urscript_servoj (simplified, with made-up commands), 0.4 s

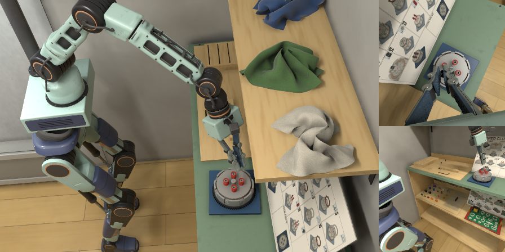R joints 32 38 5 88 -24 35 -139, 577 -360 1001, 22 -33 -92, -80 -60 2, 9. Torso joints 399. Base. Camera 476 -1106 2109, -2 63 -77, 99 -8 -9
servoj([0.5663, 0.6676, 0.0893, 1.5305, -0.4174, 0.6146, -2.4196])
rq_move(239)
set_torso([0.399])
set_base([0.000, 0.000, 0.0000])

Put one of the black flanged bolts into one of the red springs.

servoj([0.6134, 0.7326, 0.1060, 1.4934, -0.4198, 0.5470, -2.4668])
rq_move(255)
